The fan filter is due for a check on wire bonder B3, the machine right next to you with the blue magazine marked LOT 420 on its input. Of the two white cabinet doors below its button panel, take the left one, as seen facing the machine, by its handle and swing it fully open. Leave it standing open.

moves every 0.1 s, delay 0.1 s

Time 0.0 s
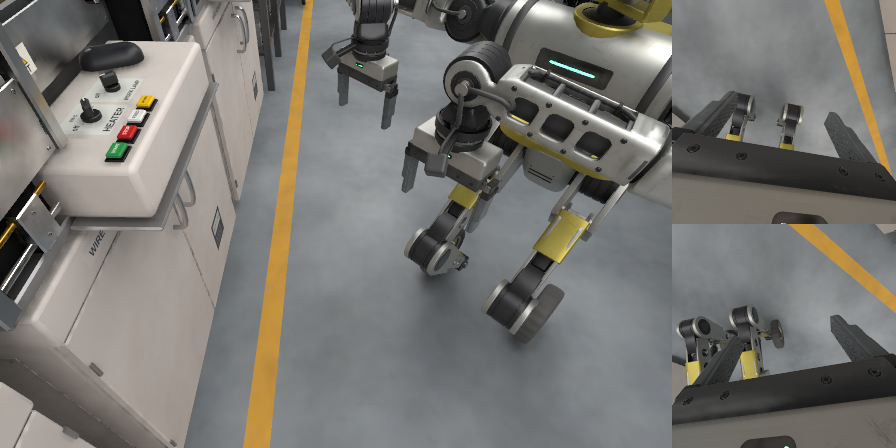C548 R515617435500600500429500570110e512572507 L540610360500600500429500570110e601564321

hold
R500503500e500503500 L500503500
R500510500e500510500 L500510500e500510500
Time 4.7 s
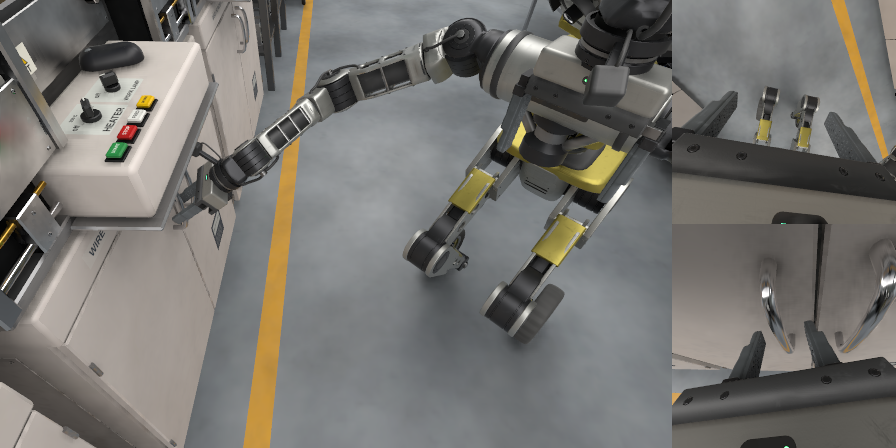C548 R414659404419557485482500598050e502622469 L562572339500600500429500570110e628542324

R500500500500500500460
R500500500500500500465
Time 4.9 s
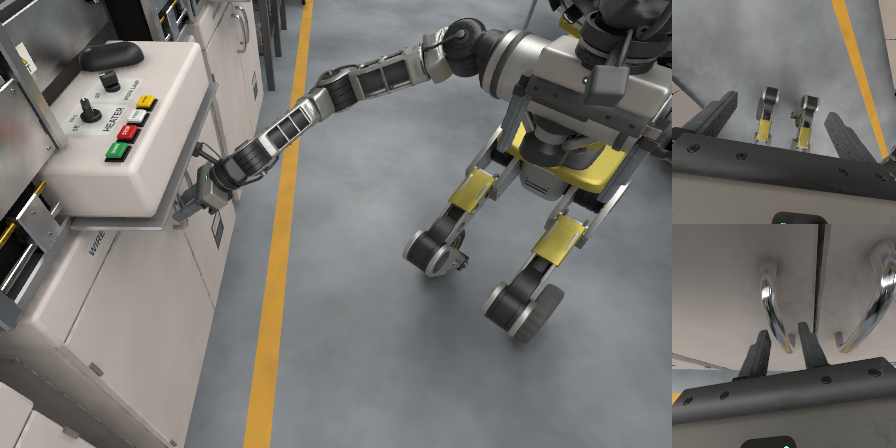C548 R414659404419557485482500598020e502622469 L562572339500600500429500570110e628542324

hold
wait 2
R506500500e499496505
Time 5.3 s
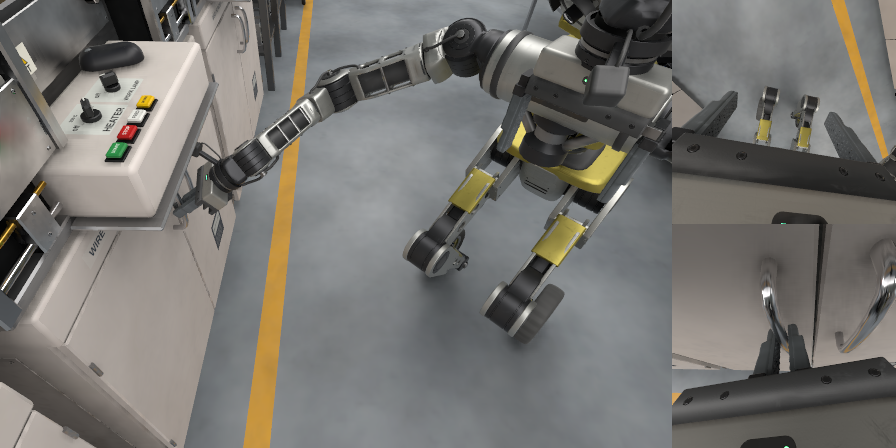C548 R414659404419557485482500598012e502622469 L562572339500600500429500570110e628542324

R514500499500501500500e498492508
R525500496e497487512
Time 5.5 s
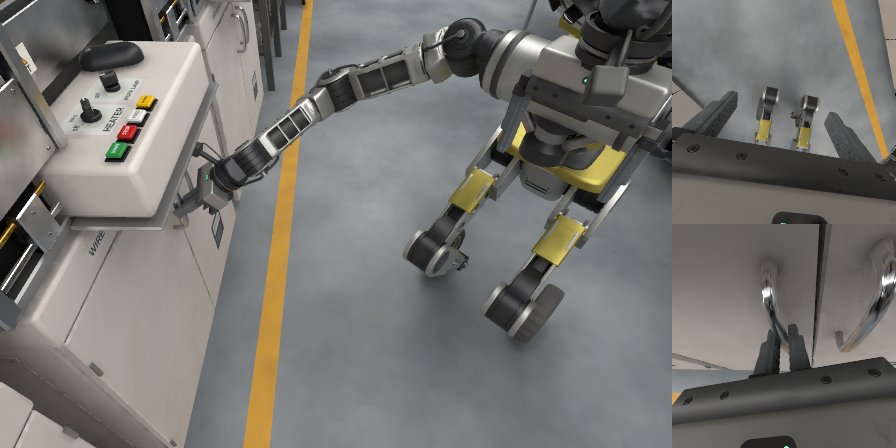C548 R415659404419557486483500599012e501621470 L562572339500600500429500570110e628542324

R534500493e495481514
R542500489500500501500e492474509
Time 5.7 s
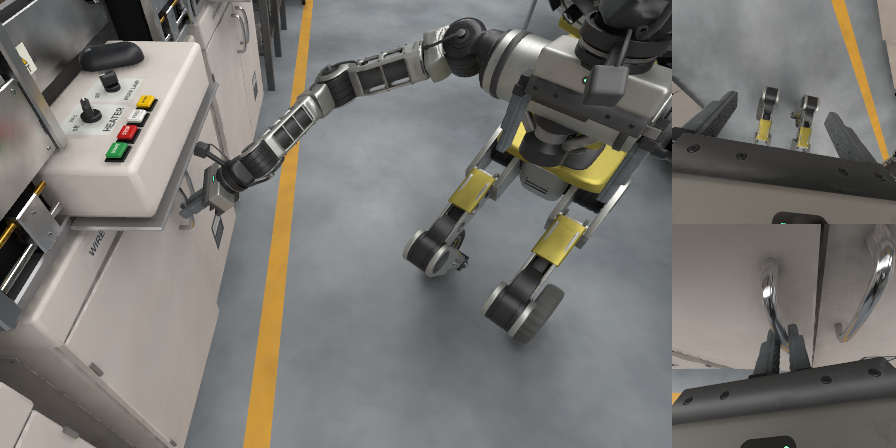C548 R419659403419557487484500599012e501619472 L562572339500600500429500570110e628542324

R548500485e490471500
R551500481500499500500e491476493
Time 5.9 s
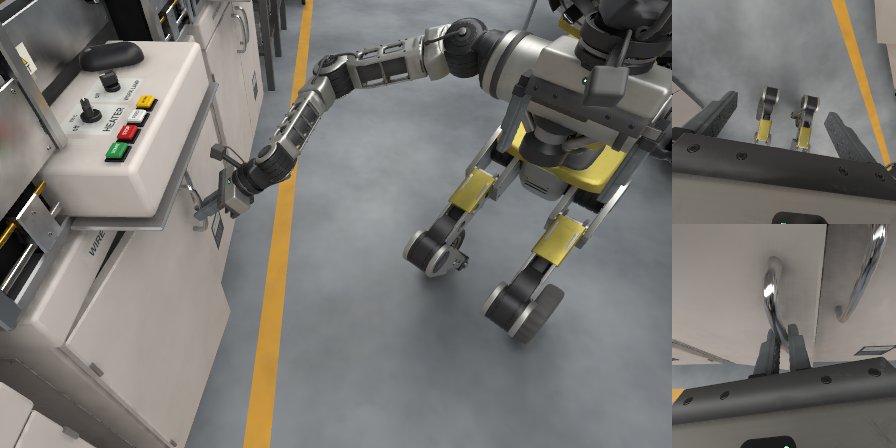C548 R431659401418556488485500599012e498611474 L562572339500600500429500570110e628542324

R551500478500500500500e492482484
R550500474e493489476
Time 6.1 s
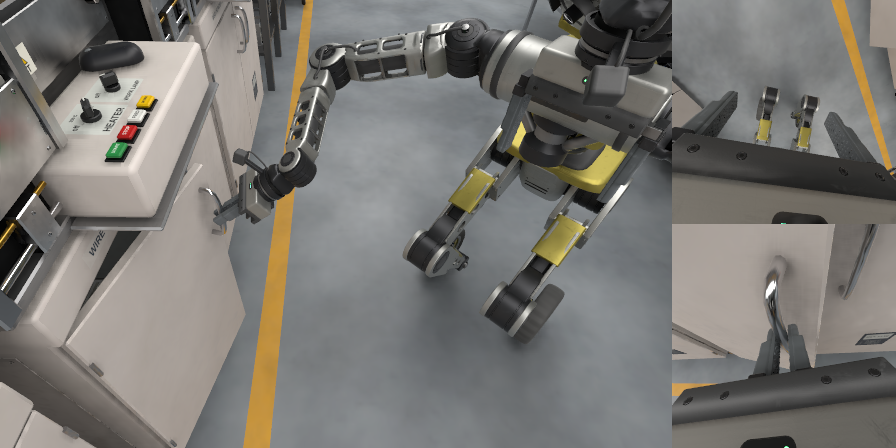C548 R439659398418556488485500599012e497608473 L562572339500600500429500570110e628542325

R548500471500500500500e495497470
R546500467500500501500e498505465
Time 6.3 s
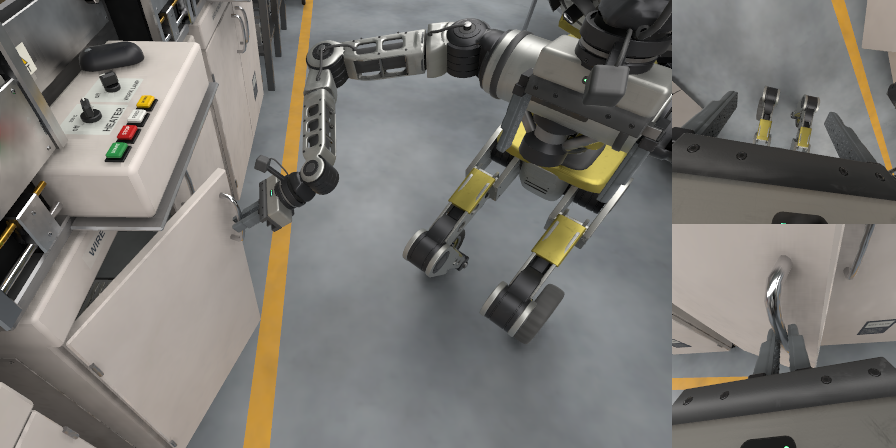C548 R453659391417555489487500599012e495606464 L562572339500600500429500570110e628542325

R544500464e501508460
R542501460500499500500e502500453
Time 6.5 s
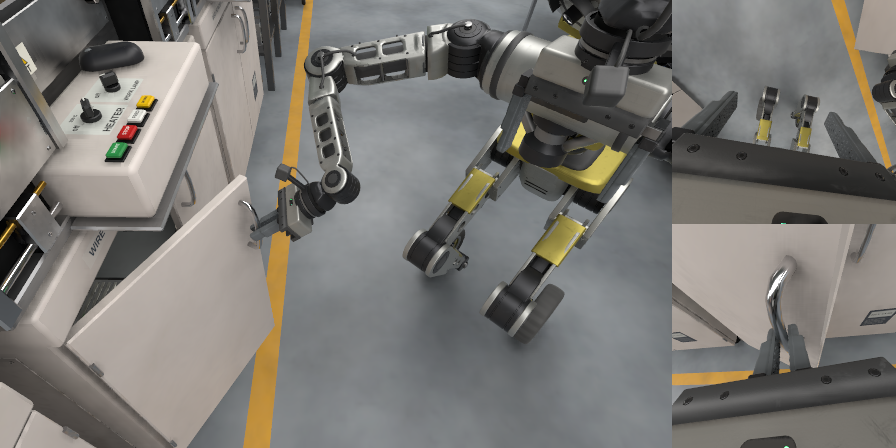C548 R460659386417555490488500599012e495607460 L562572339500600500429500570110e628542325

R540501457500499500500e505492444
R537501455500499501500e509486441
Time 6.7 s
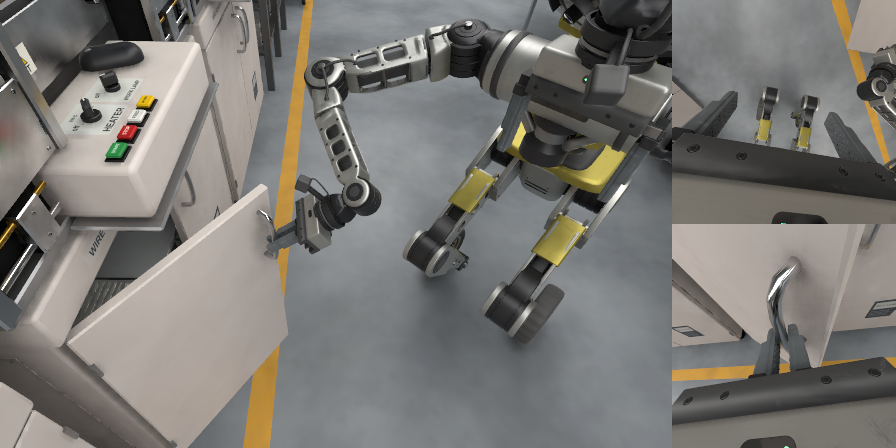C548 R472659376417554490488500599012e496606443 L562572339500600500429500570110e628542325

R533501454500500501500e515485440
R530501452e522485439
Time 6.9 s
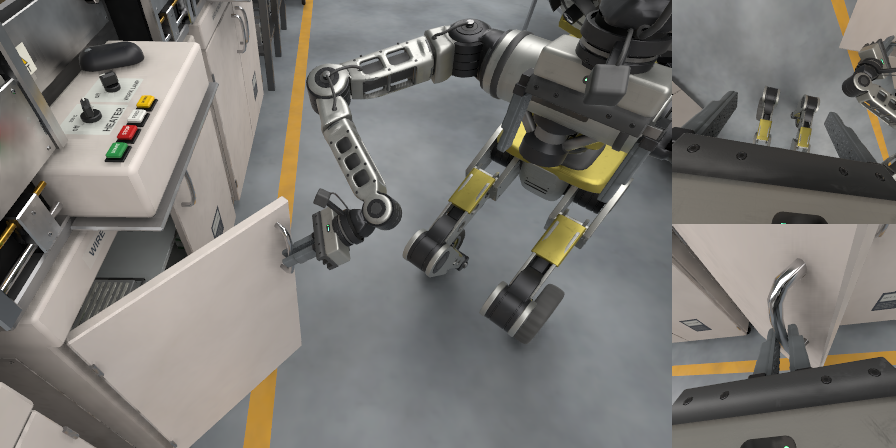C548 R480659367416553491489500599012e499603430 L562572339500600500429500570110e628542324

R527501450500500500500e528484441
R523501448500500501500
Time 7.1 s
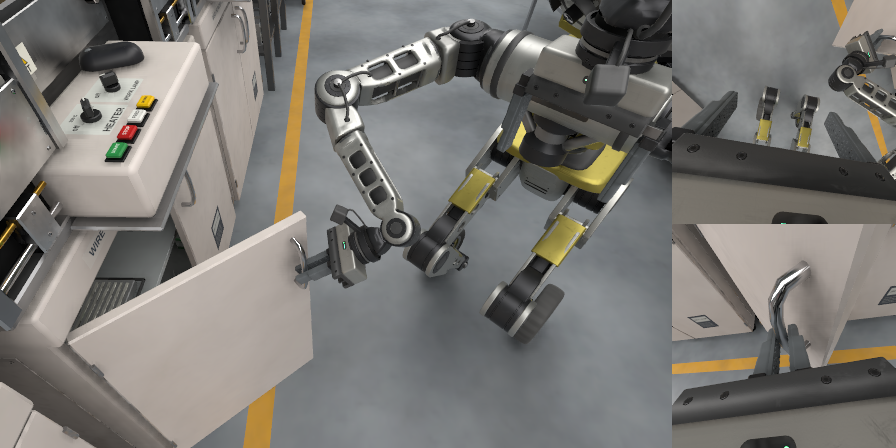C548 R486659356416553491490500599012e506600417 L562572339500600500429500570110e628542325

R520501448500500501500
R515501452
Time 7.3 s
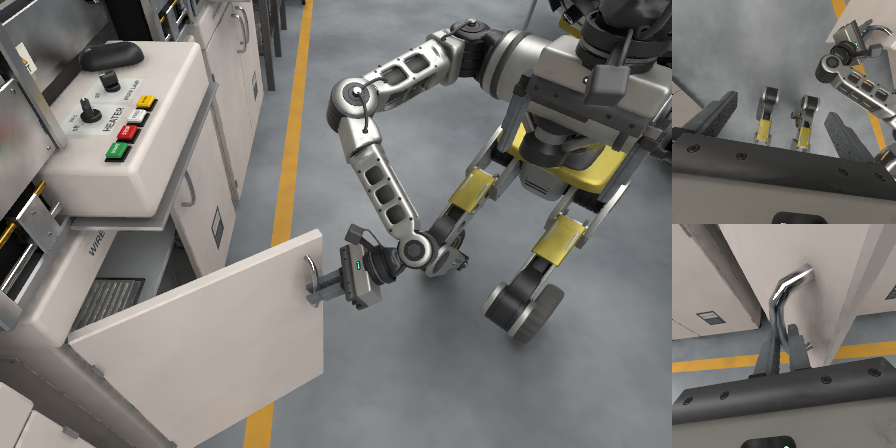C548 R492659345415552492491500600012e513601407 L562572339500600500429500570110e628542325

R511501457
R507501467500499500500
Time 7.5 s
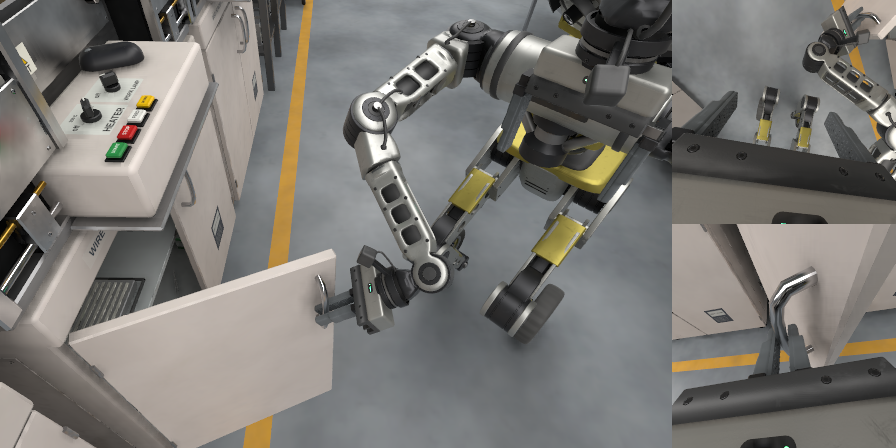C548 R495659335415552493492500600012e521603400 L562572339500600500429500570110e628542325

R504501477500499501514
R502501488
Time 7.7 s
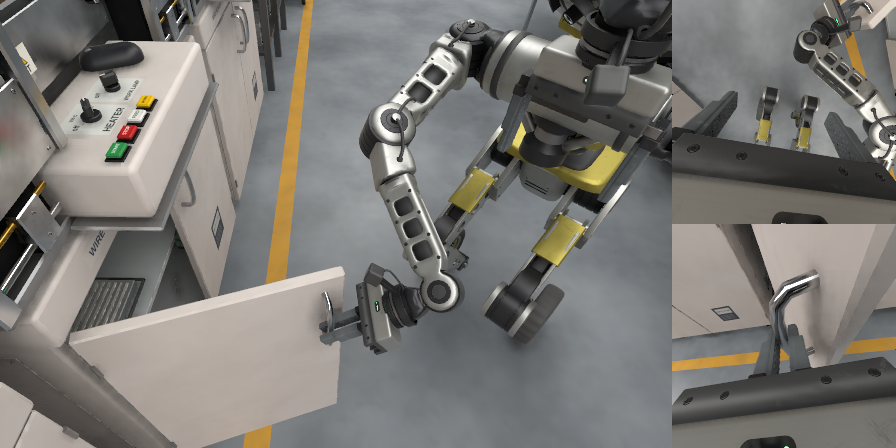C548 R496659330415552493492500600012e524603398 L562572339500600500429500570110e628542325

hold
hold
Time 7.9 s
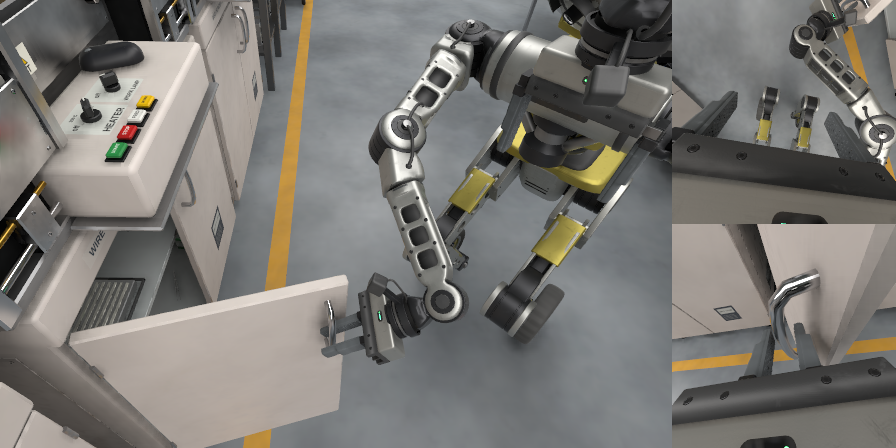C548 R496659327414551493492500600026e527604396 L562572339500600500429500570110e628542325

R502498500
R511492500
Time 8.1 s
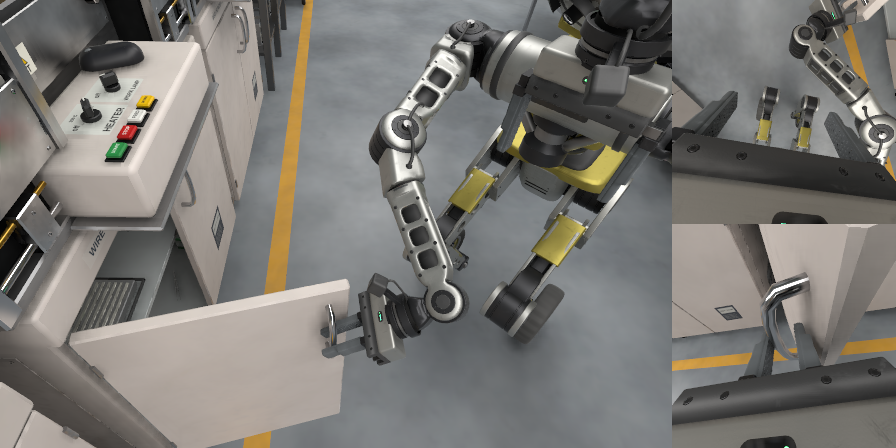C548 R496659327414551493491500600026e527604396 L562572339500600500429500570110e628542325

R522486502
R533486507500496498500e494484501
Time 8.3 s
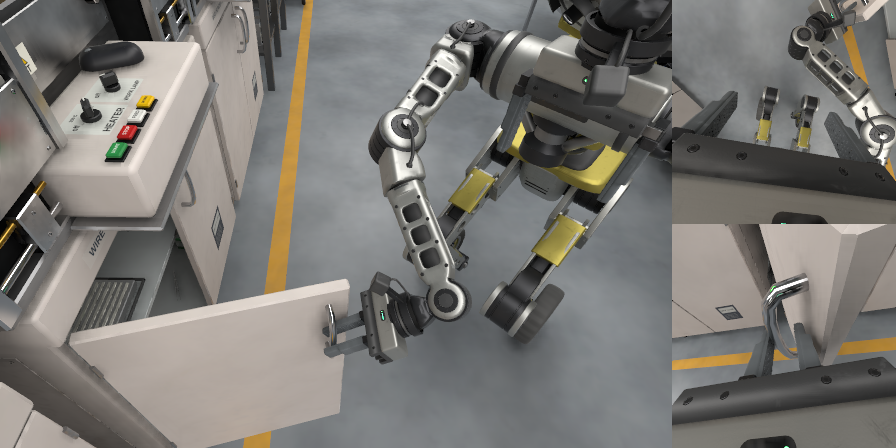C548 R498658327414551492491500600026e527603396 L562572339500600500429500570110e628542325

R537489515500491497500e487479505
R528489526500488497500
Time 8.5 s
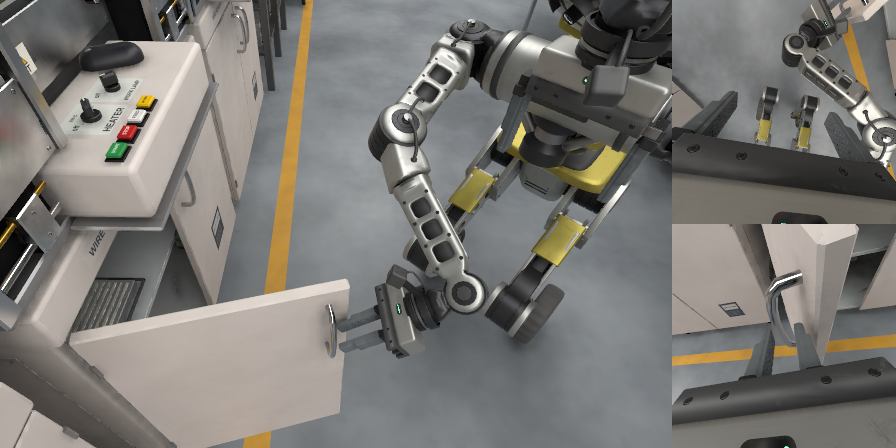C548 R506655328415552490488500599026e526600396 L562572339500600500429500570110e628542325

R515487535501486497500
R501486538502484496500
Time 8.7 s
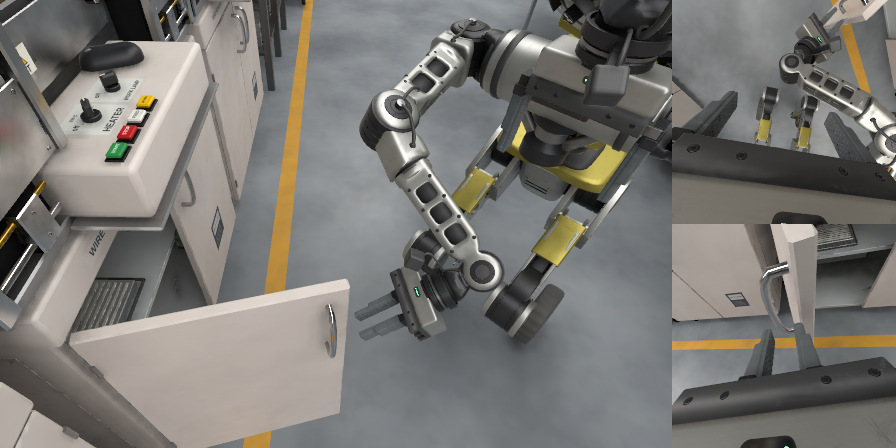C548 R512652333418554482479500598026e521595399 L562572339500600500429500570110e628542324

R490486536502484496500
R480486531502484496500
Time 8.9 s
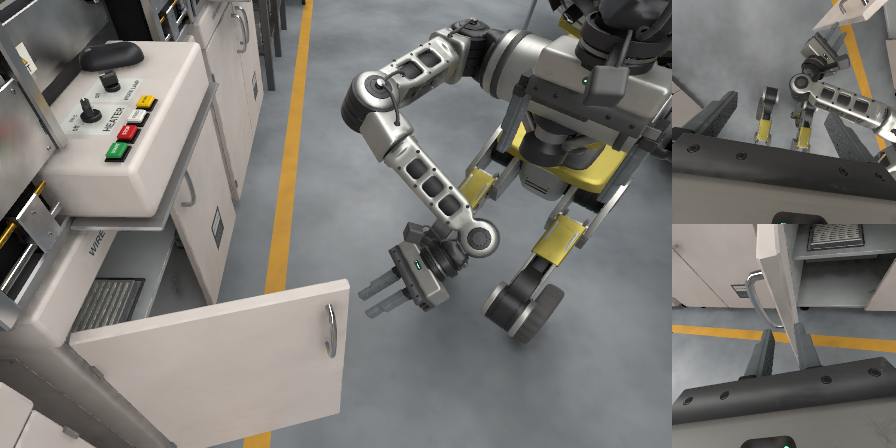C548 R513649342422556473467500594026e512590407 L562572339500600500429500570110e628542324

R474487524502484496500
R469488514502484497500
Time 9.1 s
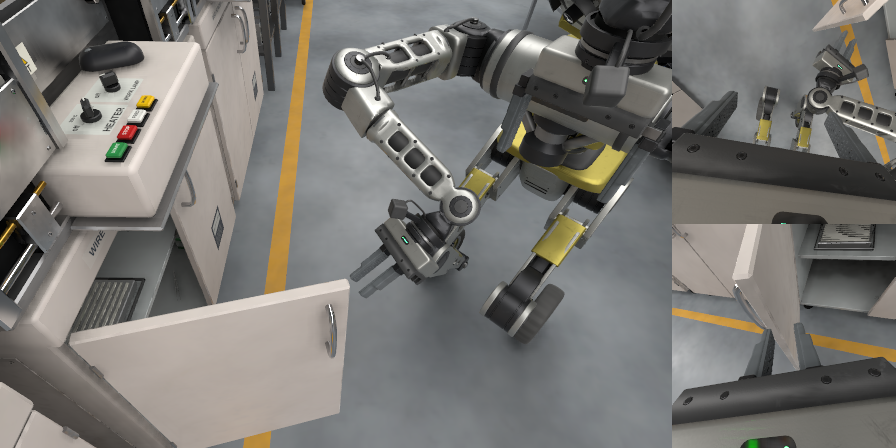C548 R508645350429560462453500588026e501583424 L562572339500600500429500570110e628542324

R468489504502484497500
R471491494502485497500e489494536
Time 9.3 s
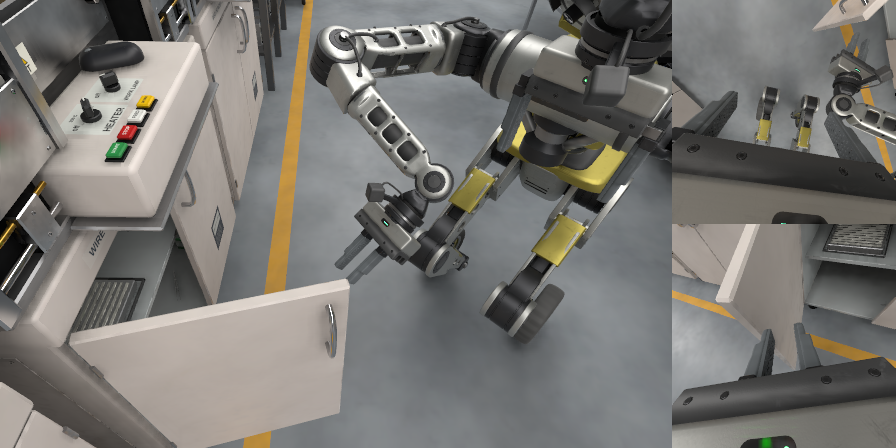C548 R501642352436562455442500582026e497580434 L562572339500600500429500570110e628542324

R476492487502487498500e494500522
R485495482502489499500
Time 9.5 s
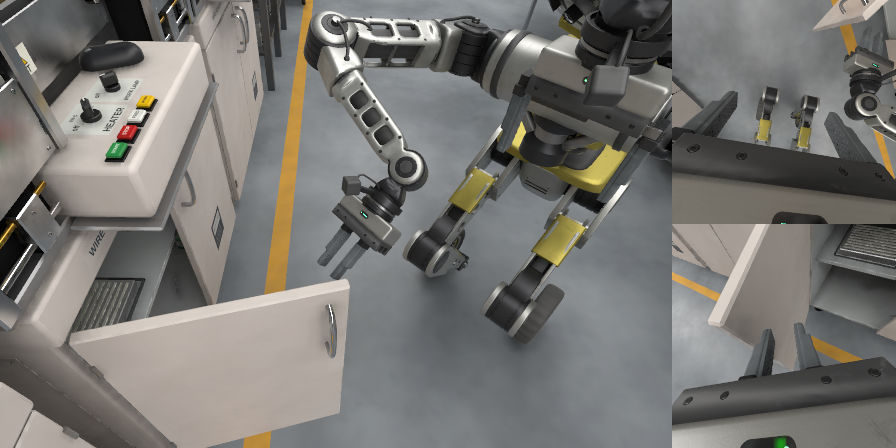C548 R495641350443564449433500575026e496579439 L562572339500600500429500570110e628542324

R494498479501491499500
R503500474499492501500
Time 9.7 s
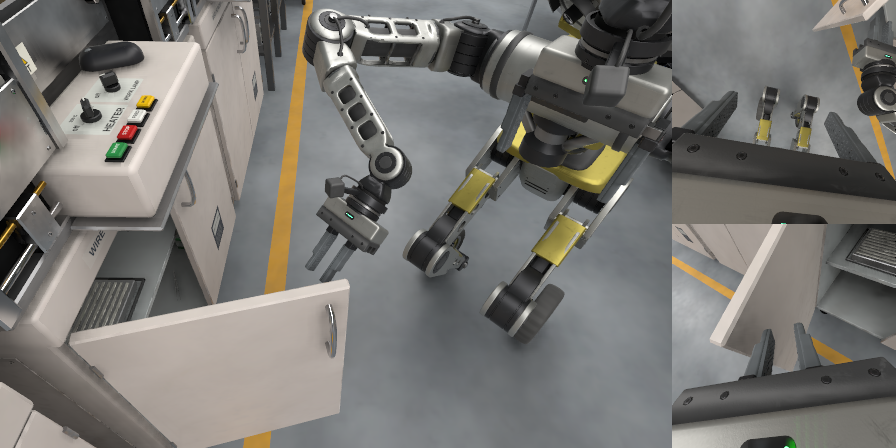C548 R492640346447565445428500569026e496579439 L562572339500600500429500570110e628542325

R509501469497492502500
R511501461496491503500
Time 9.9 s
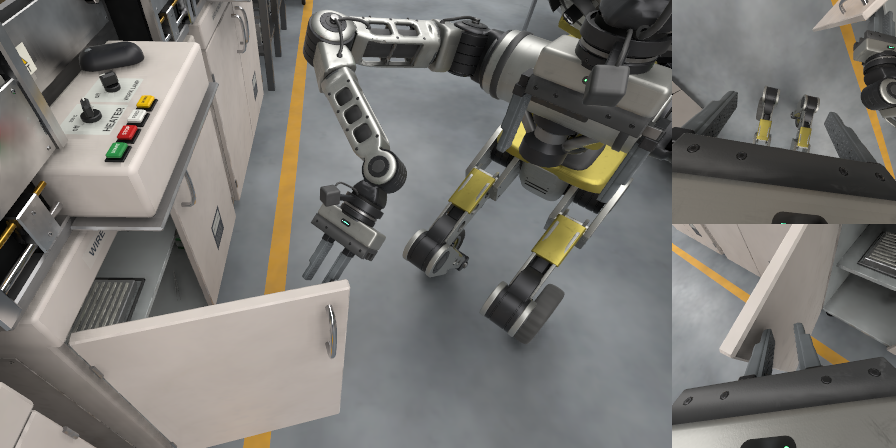C548 R493639342449564443425500566026e497580437 L562572339500600500429500570110e628542325

R510500455495490504500
R509500451494489504500
